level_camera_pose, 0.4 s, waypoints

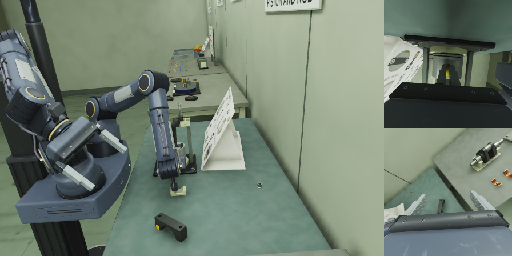R -225 307 567, 74 66 -17, -45 29 -85, 110. L -123 562 1054, -2 34 94, -100 0 -1, 7. Base. Camera 631, -3 37 93, 100 8 0
R444577392574566483455529415110 L469641514498534594400500499007 B500500500

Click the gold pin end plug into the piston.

L469640516498534594400500498009
